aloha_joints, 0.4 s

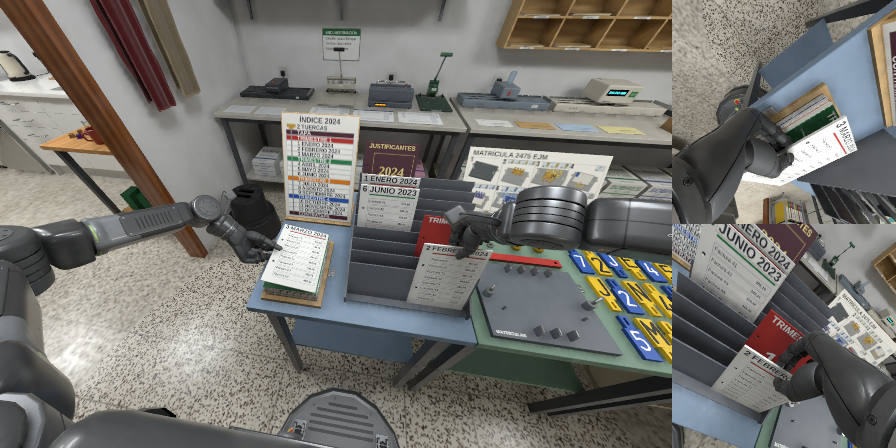R joints 121 57 -125 128 -119 63 -100, 424 -219 199, -2 0 -100, 100 -1 -2, 10, tips 15 34 124, 23 59 126, 7 59 125, -10 40 66, -21 39 60. L joints 76 62 -100 85 126 -56 98, 459 243 71, 4 -96 -26, 2 -26 96, 0, tips 15 -36 124, 23 -49 125, 6 -50 124, -10 -43 56, -22 -42 51. Torso joints 375. Base. Head 8 45. Camera 72 12 600, 70 10 -71, 14 -99 0
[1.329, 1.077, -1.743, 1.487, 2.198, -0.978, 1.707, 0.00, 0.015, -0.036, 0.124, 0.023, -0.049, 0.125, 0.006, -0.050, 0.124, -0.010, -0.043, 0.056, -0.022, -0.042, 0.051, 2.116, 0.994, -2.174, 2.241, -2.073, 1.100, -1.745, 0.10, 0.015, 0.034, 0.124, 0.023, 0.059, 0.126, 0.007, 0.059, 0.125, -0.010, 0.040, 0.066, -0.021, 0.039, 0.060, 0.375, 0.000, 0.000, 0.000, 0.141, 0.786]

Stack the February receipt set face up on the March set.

[1.485, 1.042, -1.876, 1.606, 1.905, -0.978, 2.015, 0.00, 0.017, -0.054, 0.117, 0.022, -0.043, 0.123, 0.006, -0.047, 0.123, -0.011, -0.042, 0.056, -0.021, -0.041, 0.051, 2.126, 0.979, -2.166, 2.204, -1.957, 1.107, -1.812, 0.00, 0.015, 0.041, 0.124, 0.023, 0.052, 0.126, 0.006, 0.051, 0.125, -0.010, 0.040, 0.066, -0.021, 0.039, 0.060, 0.376, 0.000, 0.000, 0.000, 0.140, 0.786]
